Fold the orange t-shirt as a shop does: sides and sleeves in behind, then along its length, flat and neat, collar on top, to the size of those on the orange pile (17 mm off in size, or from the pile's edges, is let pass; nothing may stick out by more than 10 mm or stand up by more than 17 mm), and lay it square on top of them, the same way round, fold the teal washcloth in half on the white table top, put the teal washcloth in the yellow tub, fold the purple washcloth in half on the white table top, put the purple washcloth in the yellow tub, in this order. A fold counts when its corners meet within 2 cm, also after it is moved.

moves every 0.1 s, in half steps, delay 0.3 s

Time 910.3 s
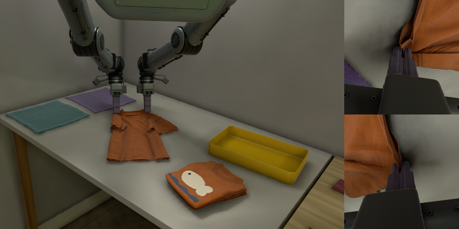C524 R478652592507596472477529593002e513558538 L444652584507596471522471407003e430560519

R502500501502500501510 L499500502502500501510
R501500503504500502527 L499500502504500502526
R500500504506500501500 L500500504506500501500
R498498508510500503533 L498500508510500503533
R495496513514500503500 L495498513513500505500
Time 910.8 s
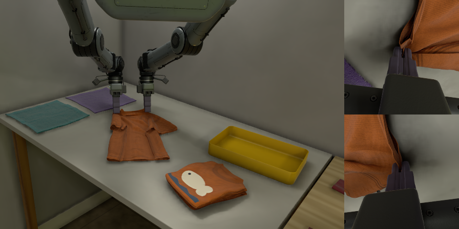C524 R478652592507596472477529593002e514558537 L443652584507596472522471407003e430560519

R496496516514500503500 L496496516516500504500
R494496521516500504500 L496496521516500504500
R494492524518502505500 L494492524516500504500
R495480522518500505500 L494480521518500505500
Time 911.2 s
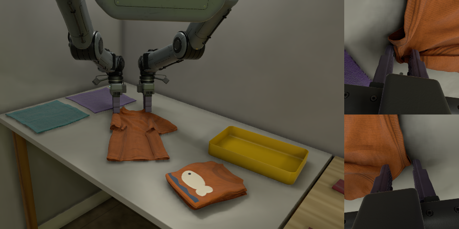C524 R478652594505598479477521595035e516561533 L443652586505598479523478405033e430562515

R496468516518500505500 L495466518518500505500
R497458510514500503500 L499456511514500503500
R499450506510500503500 L499450506510500503500
R498448504 L498450504
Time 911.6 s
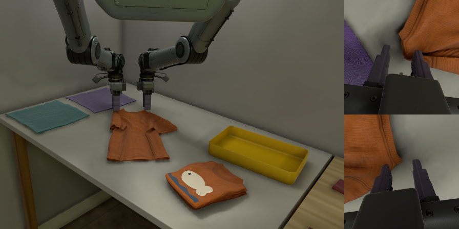C524 R476649599502600492476508597035e518564529 L442649590502600492523492403036e428565510

R500452500 L500452500
R500452500 L501452498
R502454496 L502452496
R502454492 L504454493
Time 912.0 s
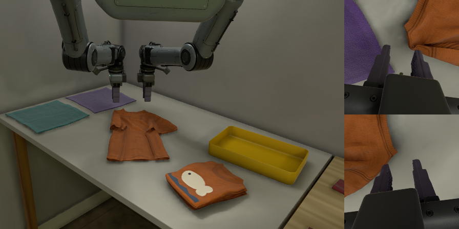C524 R476639600500600500477500597035e522568524 L441639592499600500523500403036e427568505

R503454490 L503456490500500500500
R503460490 L501460489
R503466490 L501466489
R503476490 L503476490
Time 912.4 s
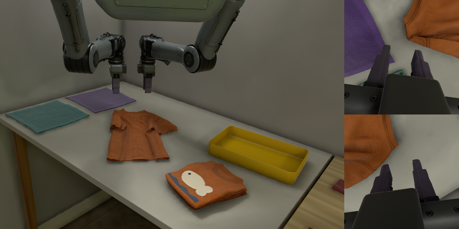C524 R476628599500600500476500597035e525569523 L442628591500600500523500403036e429569502

R501486494 L503486495
L501494498
hold
R500500500
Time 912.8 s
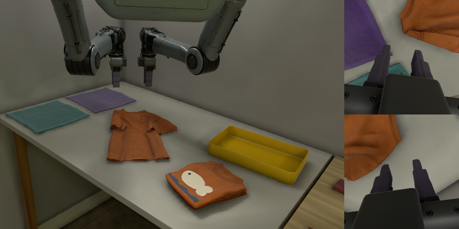C524 R477620597500600500476500597035e528570522 L442620589500600500523500403036e430570500

hold
R501500498
R502502496500504500500 L501500498500498500500
R505502496500508500500 L501500494500494500500
R509504491500516500500 L499500488500490500500
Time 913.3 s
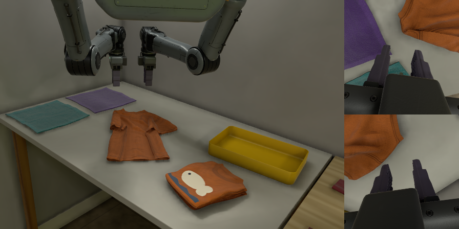C524 R477620597500600500476500597035e528570522 L442620589500600500523500403036e431570500

R512506486500524500500 L499502484500486500500
R514508480500530500500 L501504480500480500500
R518510478500536500500 L501504480500476500500
R521510477500538500500 L500504478500476500500
